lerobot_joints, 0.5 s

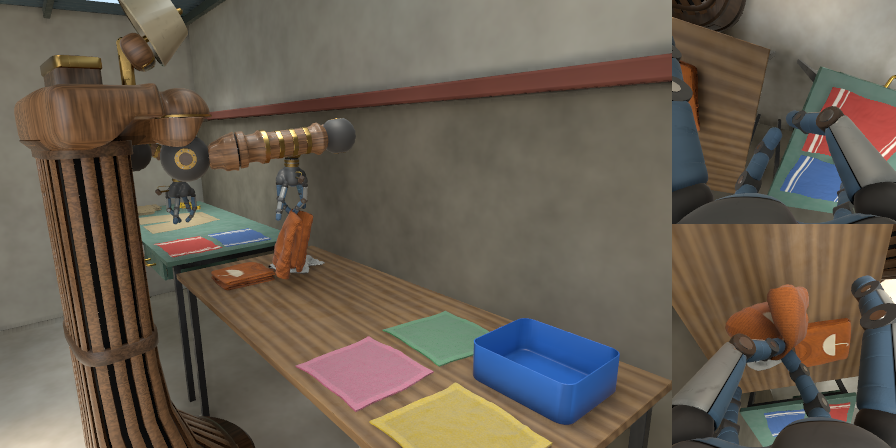R joints 21 95 -92 103 97 -84 -39, 607 55 316, -3 6 -100, -50 86 6, 0, tips 0 -11 177, 116 0 177, 0 7 174, -116 0 177. L joints 105 109 -111 120 97 -63 -23, 382 639 239, 0 0 -100, -83 56 0, 16, tips 0 18 179, 146 0 157, 0 -18 179, -146 0 158. Torso joints 379. Base. Camera -379 -1419 649, 62 75 -22, 77 -64 -4
{"right_j1.pos": 21.3, "right_j2.pos": 95.1, "right_j3.pos": -91.7, "right_j4.pos": 102.8, "right_j5.pos": 96.7, "right_j6.pos": -84.2, "right_j7.pos": -38.9, "right_grip.pos": 0, "right_thumb_x.pos": 0.0, "right_thumb_y.pos": -11.3, "right_thumb_z.pos": 177.1, "right_index_x.pos": 115.9, "right_index_y.pos": -0.1, "right_index_z.pos": 177.1, "right_middle_x.pos": -0.3, "right_middle_y.pos": 7.4, "right_middle_z.pos": 174.4, "right_ring_x.pos": -115.7, "right_ring_y.pos": 0.0, "right_ring_z.pos": 176.6, "left_j1.pos": 104.8, "left_j2.pos": 108.6, "left_j3.pos": -111.0, "left_j4.pos": 120.3, "left_j5.pos": 96.8, "left_j6.pos": -62.7, "left_j7.pos": -23.3, "left_grip.pos": 8, "left_thumb_x.pos": 0.0, "left_thumb_y.pos": 17.7, "left_thumb_z.pos": 178.8, "left_index_x.pos": 146.4, "left_index_y.pos": 0.0, "left_index_z.pos": 157.2, "left_middle_x.pos": 0.0, "left_middle_y.pos": -17.8, "left_middle_z.pos": 178.9, "left_ring_x.pos": -146.0, "left_ring_y.pos": 0.0, "left_ring_z.pos": 157.5, "t1.pos": 378.6, "forward.pos": 0.0, "left.pos": 0.0, "turn_left.pos": 0.0}

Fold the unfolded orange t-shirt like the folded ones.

{"right_j1.pos": 15.3, "right_j2.pos": 95.7, "right_j3.pos": -91.5, "right_j4.pos": 97.5, "right_j5.pos": 96.8, "right_j6.pos": -86.3, "right_j7.pos": -49.7, "right_grip.pos": 0, "right_thumb_x.pos": 0.0, "right_thumb_y.pos": 5.5, "right_thumb_z.pos": 166.2, "right_index_x.pos": 115.9, "right_index_y.pos": -0.1, "right_index_z.pos": 177.3, "right_middle_x.pos": -0.3, "right_middle_y.pos": -12.5, "right_middle_z.pos": 160.4, "right_ring_x.pos": -115.8, "right_ring_y.pos": 0.0, "right_ring_z.pos": 176.5, "left_j1.pos": 104.7, "left_j2.pos": 108.4, "left_j3.pos": -111.3, "left_j4.pos": 120.3, "left_j5.pos": 96.4, "left_j6.pos": -62.6, "left_j7.pos": -23.2, "left_grip.pos": 8, "left_thumb_x.pos": 0.0, "left_thumb_y.pos": 17.9, "left_thumb_z.pos": 178.9, "left_index_x.pos": 146.5, "left_index_y.pos": 0.0, "left_index_z.pos": 157.4, "left_middle_x.pos": 0.0, "left_middle_y.pos": -17.7, "left_middle_z.pos": 179.2, "left_ring_x.pos": -146.1, "left_ring_y.pos": 0.0, "left_ring_z.pos": 157.3, "t1.pos": 381.8, "forward.pos": 0.0, "left.pos": 0.0, "turn_left.pos": 0.0}
